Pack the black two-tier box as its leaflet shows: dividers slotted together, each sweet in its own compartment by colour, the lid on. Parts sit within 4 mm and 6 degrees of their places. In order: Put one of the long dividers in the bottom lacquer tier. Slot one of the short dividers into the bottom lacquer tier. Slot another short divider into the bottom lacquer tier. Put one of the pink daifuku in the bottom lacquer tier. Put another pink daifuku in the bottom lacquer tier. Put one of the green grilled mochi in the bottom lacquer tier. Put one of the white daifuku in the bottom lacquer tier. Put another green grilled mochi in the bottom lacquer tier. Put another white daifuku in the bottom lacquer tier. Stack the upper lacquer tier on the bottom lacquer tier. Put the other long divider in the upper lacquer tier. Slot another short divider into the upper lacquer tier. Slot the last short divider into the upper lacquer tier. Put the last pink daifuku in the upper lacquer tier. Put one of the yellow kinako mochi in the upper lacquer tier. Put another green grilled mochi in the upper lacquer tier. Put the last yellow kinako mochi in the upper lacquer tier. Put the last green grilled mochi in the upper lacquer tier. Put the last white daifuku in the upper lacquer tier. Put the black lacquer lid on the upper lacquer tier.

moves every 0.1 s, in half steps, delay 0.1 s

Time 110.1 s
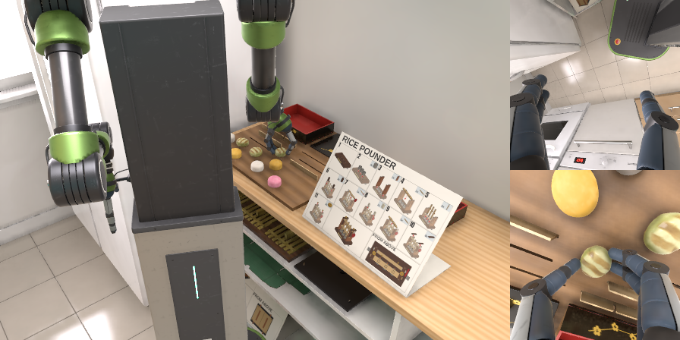C535 R521740635504600498408505540038t500472645i512526646m488528647e505657562 L393719523495597524521525405126t500575645i512426647m488426647e411640444

R506458495
R517444492501504499500
R548434478501512499500
R581434461504522499500
R612440444506532497500
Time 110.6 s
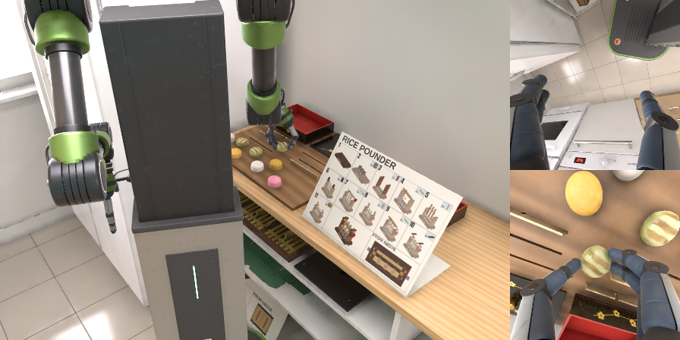C535 R525731634505600498410505543037t500472645i512526646m488527647e507659557 L393719523495597524521525405126t500575645i512426647m488426647e411640444

R631448433506538497500
R640454425507540496500
R642460422509542495500
R641462418509542495500
R643464416509542495500
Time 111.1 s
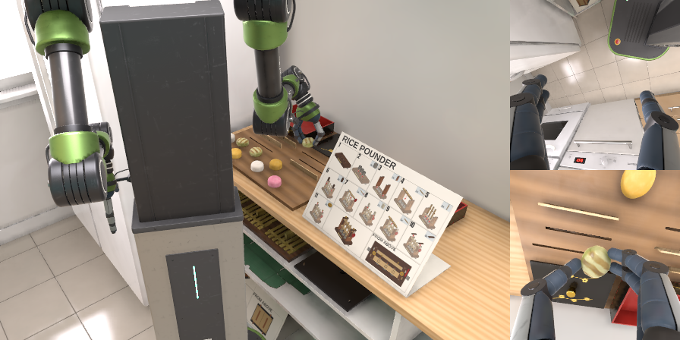C535 R551722621506600502424503565037t500472645i512526646m488527647e512662547 L393719523495597524521525405126t500575645i512426647m488426647e411640444

R640464413509542498500
R639464409509542498500
R635464404510542499500
R631466397510542502500
R627468393510540502500t500506499i500496499m500495499
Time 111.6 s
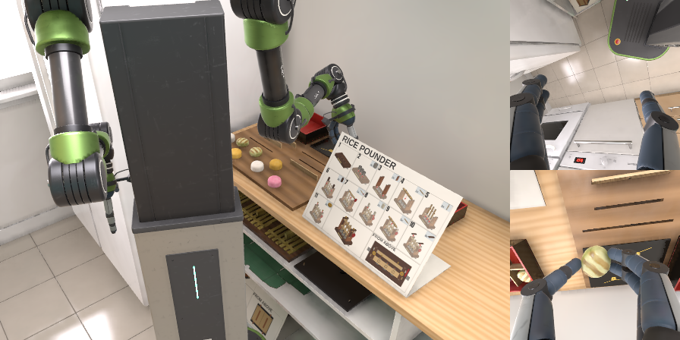C535 R579715604508599507446499584036t500473645i512526646m488527647e518662543 L393719523495597524521525405126t500575645i512426647m488426647e411640444

R623472386508540503500
R618478380507540505500
R611486375505542506500
R604498370503544506500
R598512367500544508500
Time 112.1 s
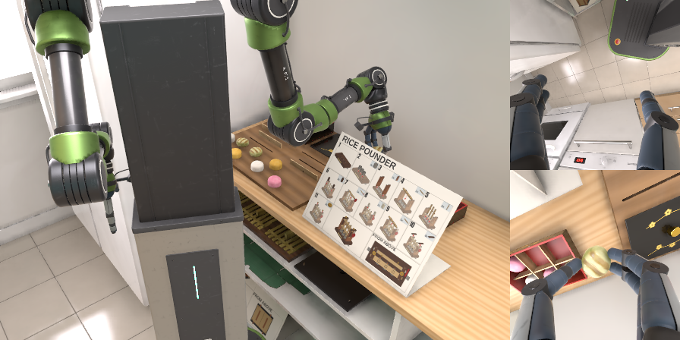C535 R603711581506599511471492595036t500473645i512526646m488527647e527661540 L393719523495597524521525405126t500575645i512426647m488426647e411640444

R594536371495546510500
R587556378491548511500
R574576397485548511500
R559584422481544509500
R539578448480534508500
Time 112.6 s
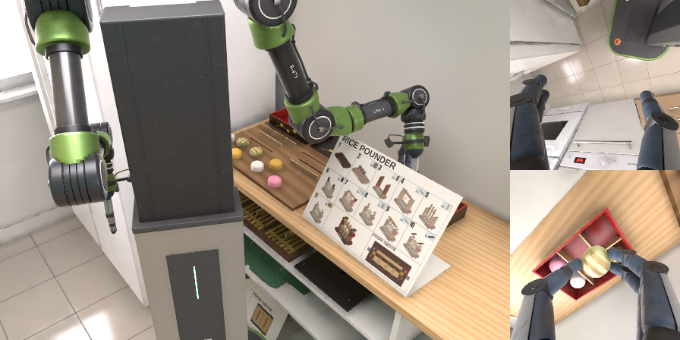C535 R621720557502600505503495600035t500474645i512526646m488527647e543656540 L393719522495597524521525405126t500575645i512426647m488426647e411640444

R523562469483524505500i500495499m500494499
R509538483489514502500
R502520493
R499506496497504500500
hold
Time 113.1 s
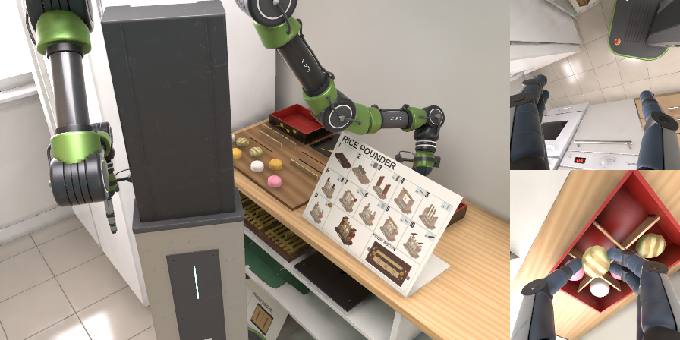C535 R625731552499600496517504598035t500474645i512525646m488526647e552651542 L393719523494597524521525405126t500575645i512426647m488426647e411640445

hold
hold
R496514498
R493530495499500499500
R493542495
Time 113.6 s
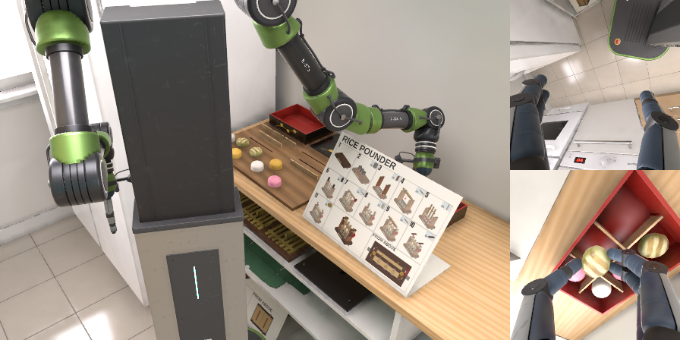C535 R625732551498600495518505598035t500474645i512525646m488526647e552650543 L393719523494597524521525405126t500575645i512426647m488426647e411640444

R494542497t500504499i500497499m500496499
R496530498t500501500i500499500m500499500
Rt500499500i500501500m500501500
Rt500498500i500502500m500502500
Rt500498500i500502500m500502500
